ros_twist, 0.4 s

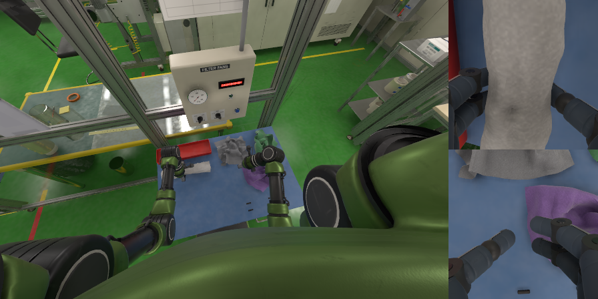R 380 -211 970, 26 0 -97, 0 -100 0, 14, tips 0 -16 145, 12 15 146, -12 15 146. L 469 155 862, 23 -3 -97, -97 0 -23, 34, tips 0 24 143, 12 -27 146, -12 -27 146. Base. Camera 95 -15 1773, 45 -11 -88, -23 -97 0

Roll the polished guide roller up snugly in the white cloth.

right_twist: {linear: {x: 0.000, y: 0.000, z: 0.000}, angular: {x: 0.00, y: 0.00, z: 0.00}}
right_gripper: {position: 0.015}
right_thumb: {thumb_x: 0.000, thumb_y: 0.000, thumb_z: 0.000}
right_index: {index_x: 0.000, index_y: 0.000, index_z: 0.000}
right_middle: {middle_x: 0.000, middle_y: 0.000, middle_z: 0.000}
left_twist: {linear: {x: 0.055, y: -0.004, z: -0.018}, angular: {x: 0.00, y: 0.11, z: 0.00}}
left_gripper: {position: 0.019}
left_thumb: {thumb_x: 0.000, thumb_y: 0.000, thumb_z: 0.000}
left_index: {index_x: 0.000, index_y: 0.000, index_z: 0.000}
left_middle: {middle_x: 0.000, middle_y: 0.000, middle_z: 0.000}
cmd_vel: {linear: {x: 0.000, y: 0.000}, angular: {z: 0.000}}
